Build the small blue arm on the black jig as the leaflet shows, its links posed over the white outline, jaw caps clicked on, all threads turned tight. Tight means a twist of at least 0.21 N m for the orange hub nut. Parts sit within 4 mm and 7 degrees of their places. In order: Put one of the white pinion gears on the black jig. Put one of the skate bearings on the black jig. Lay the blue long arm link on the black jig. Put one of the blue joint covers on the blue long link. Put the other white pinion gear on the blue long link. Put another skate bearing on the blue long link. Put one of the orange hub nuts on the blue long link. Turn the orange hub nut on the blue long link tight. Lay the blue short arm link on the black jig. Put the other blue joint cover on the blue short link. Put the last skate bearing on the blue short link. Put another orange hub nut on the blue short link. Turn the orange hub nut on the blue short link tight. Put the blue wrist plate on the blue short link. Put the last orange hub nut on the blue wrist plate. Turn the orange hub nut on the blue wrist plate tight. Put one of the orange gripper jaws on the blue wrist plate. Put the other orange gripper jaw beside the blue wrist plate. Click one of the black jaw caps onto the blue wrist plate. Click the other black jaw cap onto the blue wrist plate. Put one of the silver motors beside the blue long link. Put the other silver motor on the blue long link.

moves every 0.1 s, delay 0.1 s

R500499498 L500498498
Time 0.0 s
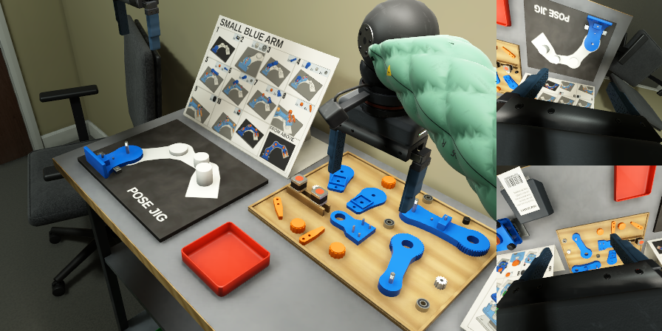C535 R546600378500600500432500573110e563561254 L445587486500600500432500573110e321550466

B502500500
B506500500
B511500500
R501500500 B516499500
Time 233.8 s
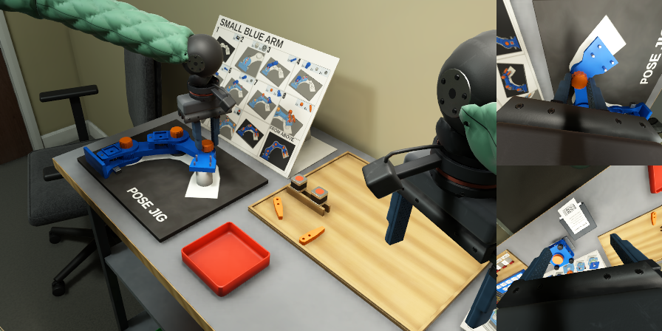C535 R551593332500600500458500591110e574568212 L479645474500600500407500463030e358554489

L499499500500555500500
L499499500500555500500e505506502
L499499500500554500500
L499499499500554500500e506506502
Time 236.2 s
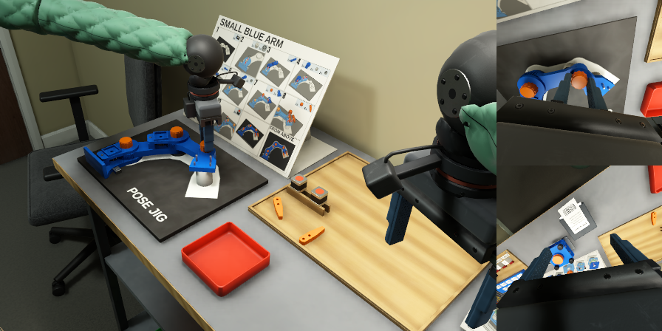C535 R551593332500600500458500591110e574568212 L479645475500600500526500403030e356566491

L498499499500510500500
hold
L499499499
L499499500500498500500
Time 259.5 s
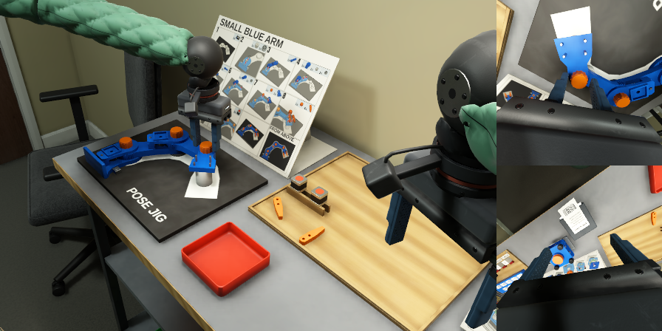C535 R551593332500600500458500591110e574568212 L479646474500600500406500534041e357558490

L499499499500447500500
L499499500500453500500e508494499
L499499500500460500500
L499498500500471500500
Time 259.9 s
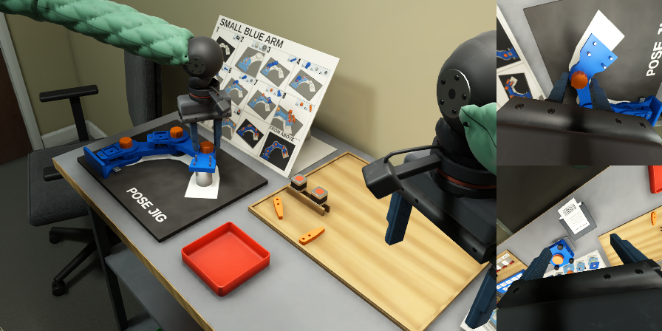C535 R551593332500600500458500591110e574568212 L479646474500600500408500461041e358555489

L498499499500482500460
L498499499500491500500
L499499500500496500500
hold
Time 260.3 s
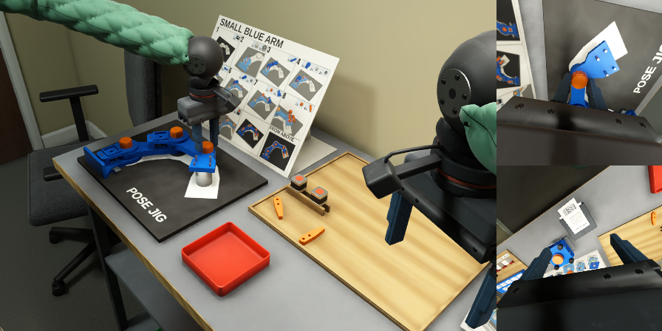C535 R551593332500600500458500591110e574568212 L479646474499600500420499440030e358555489

hold
hold
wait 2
L499499500500512499500
L499499500500526499500e505502501
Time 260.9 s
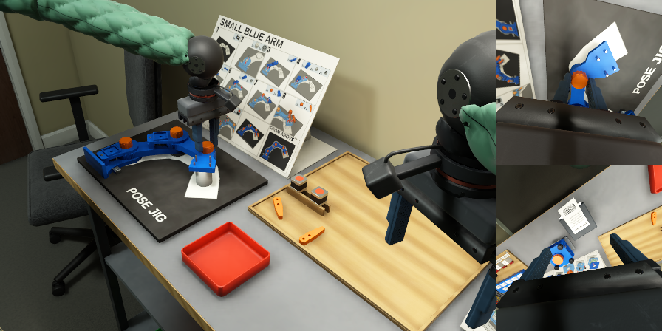C535 R551593332500600500458500591110e574568212 L479646474500600500419499441030e358555489

L498499500500539500500
L499499500501548500500e505505502
L499499500500553500500
L499499500500554500500e504506502
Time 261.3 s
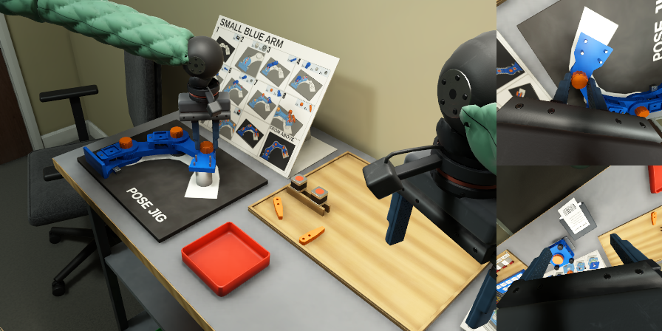C535 R551593332500600500458500591110e574568212 L479646474499600500400499499030e358556490

L499499500500554499500
L499499500500552500500e504505502
L499499500500552500500
L499499500500554499500e504504501
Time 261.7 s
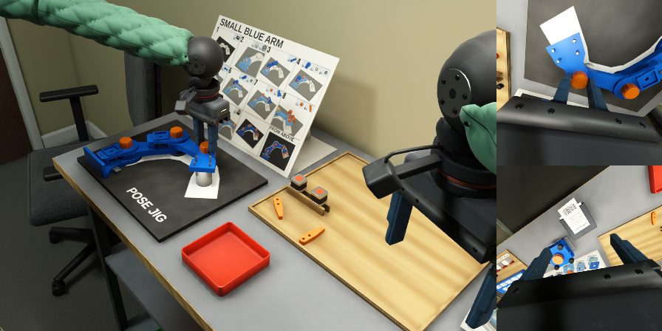C535 R551593332500600500458500591110e574568212 L479646474499600500431500573030e357558490

L499499500500552500500
L499499500500554500500e505506502
L499499500499553500500
L499499500500553500500e505506502
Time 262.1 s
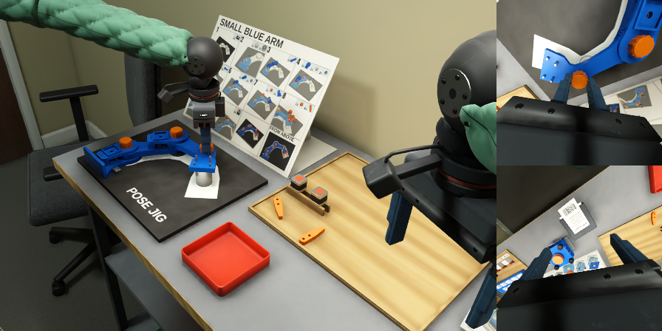C535 R551593332500600500458500591110e574568212 L479646474500600500505500600030e357560490

L499499500500553500500e505503501
L499499500499553500500
L499499500499554500500e505505501
L499499500499552500500
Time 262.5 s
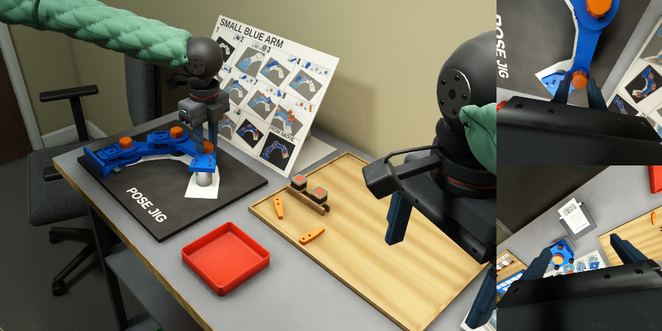C535 R551593332500600500458500591110e574568212 L479646474500600500576500565030e356562491

L499499500500554500500e504506502
L499499500500552500500
L499499500500546500500e506503501
L499499500500538500500
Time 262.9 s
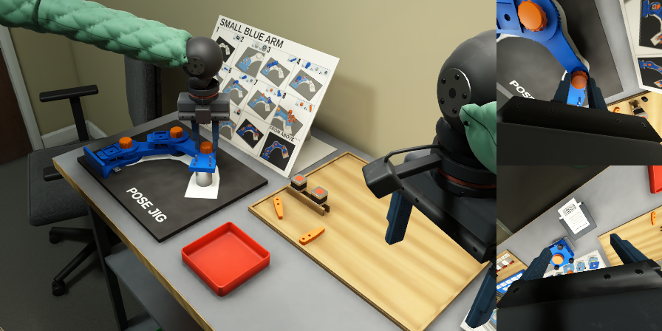C535 R551593332500600500458500591110e574568212 L479646474500600500600500492030e356564491

L499499500500527500500
L499499500500517500500
L499499499500509500500
hold
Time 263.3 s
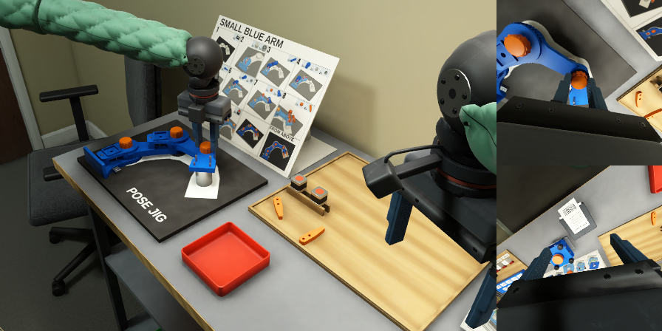C535 R551593332500600500458500591110e574568212 L479646474500600500590500457030e356565491

hold
L498499499500506500500e507497500
L498499499500513500500
L498499499500519500500
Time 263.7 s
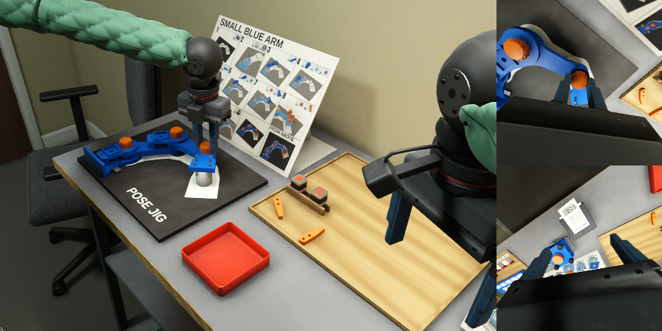C535 R551593332500600500458500591110e574568212 L479646474500600500587500451029e356564491

L499499500500523500500
L499499500500521500500
L499499500500517500500
L499499500500510500500
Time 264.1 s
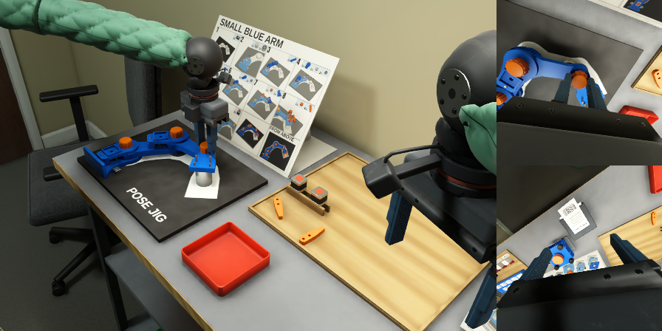C535 R551593332500600500458500591110e574568212 L479646474500600500569500427029e356565491

hold
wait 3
L499499500500501500510
hold
hold
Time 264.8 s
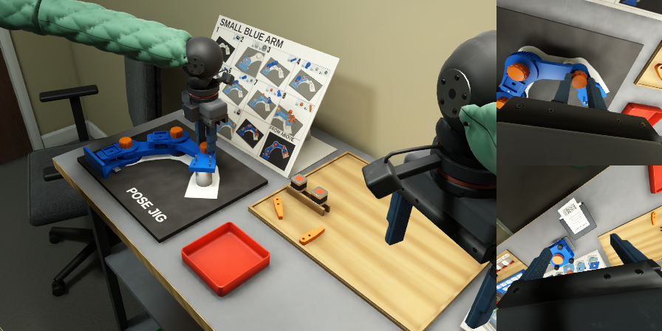C535 R551593332500600500458500591110e574568212 L479646474500600500565500424029e356566491

hold
hold
hold
L498496499
L498492499
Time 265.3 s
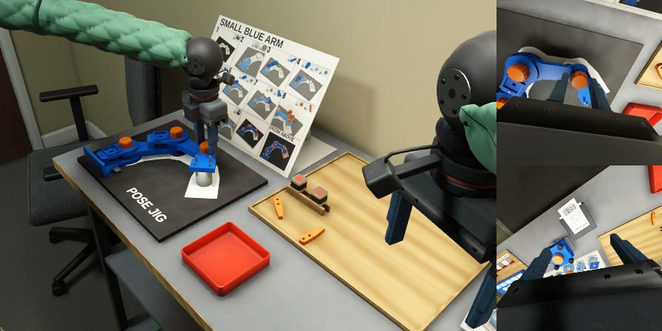C535 R551593332500600500458500591110e574568212 L479646474500600500565500424039e356566491

L500486498e507492499
L503480497500498500500
L511481491500492500491
L522490481500485500500
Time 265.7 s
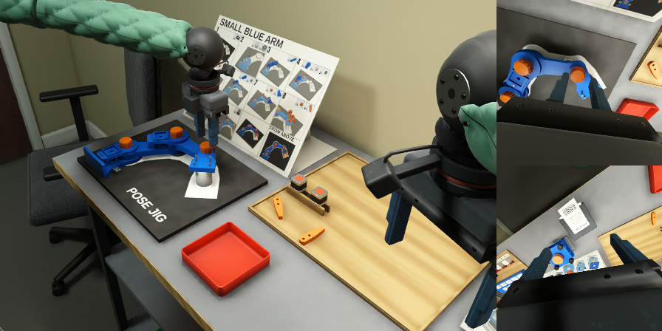C535 R551593332500600500458500591110e574569212 L480639473500600500567500426039e356563491

L534496472500478500500e547491501
L544498465500471500500e558489499
L547499461500468500500e563490496
L547502460500468500500e565493493
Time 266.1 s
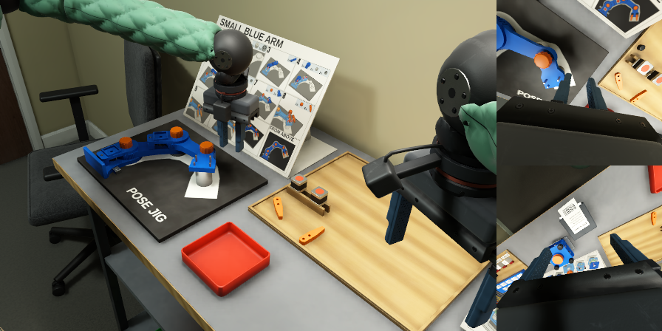C535 R551593332500600500458500591110e574568212 L497638460500600500589500455030e373558491

L544507463500470499500e561497492
L537515468500474499500e553503492
L527523477500480499500e543509493
L519528484500486499500
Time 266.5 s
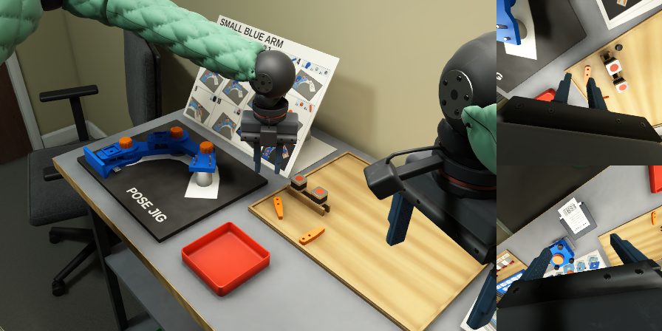C535 R552593332500600500458500591110e574568212 L515643445500600500600500496030e397555487

L510527491500492499500
L503522496
L500515499500499500500
L499507500
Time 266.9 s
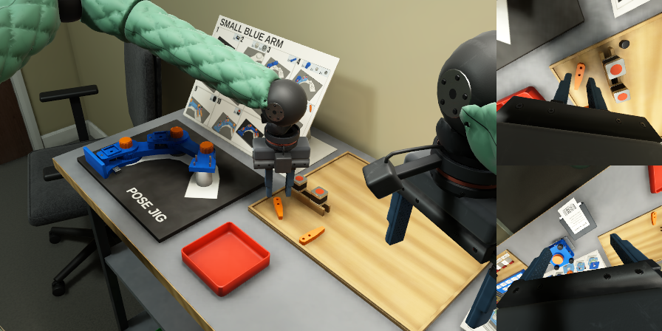C535 R551593332500600500458500591110e574568212 L520655441500600500600500506030e407561486

hold
hold
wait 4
L498500501
hold
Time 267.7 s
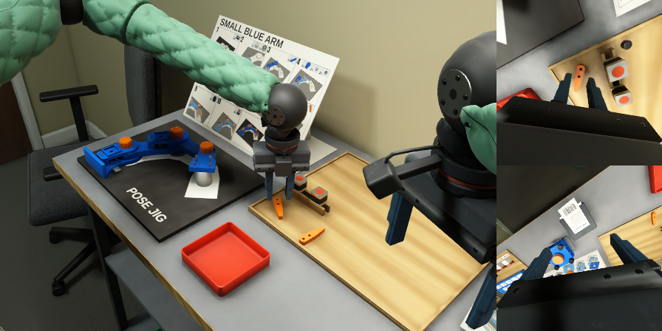C535 R551593332500600500458500591110e574568212 L520656441500600500600500507030e407562486

hold
hold
L499502501500499499500
L499506501500498499500e506504499
L498510501
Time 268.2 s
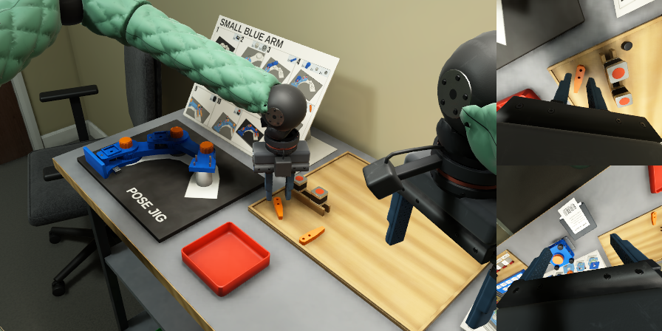C535 R551593332500600500458500591110e574568212 L520657442500600500600500507030e407563486

L498510501
L499508501
L499505500
hold
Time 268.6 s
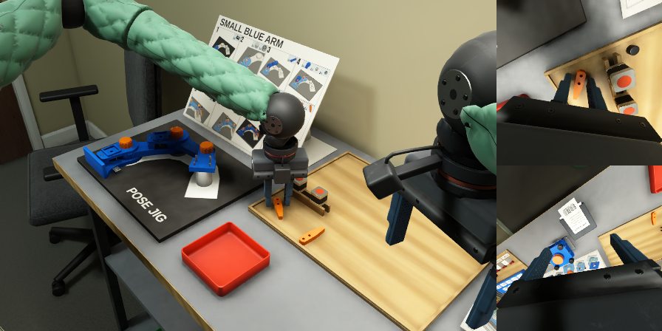C535 R551593332500600500458500591110e574568212 L519662442500600500600500508030e408564486

hold
L499498500500499500470
hold
L499499500500500500500
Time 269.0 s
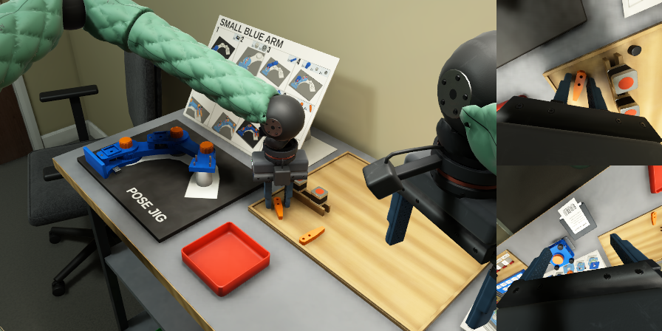C535 R551593332500600500458500591110e574568212 L519662442500600500600500509026e408565486

hold
hold
hold
L498496500
L497490501
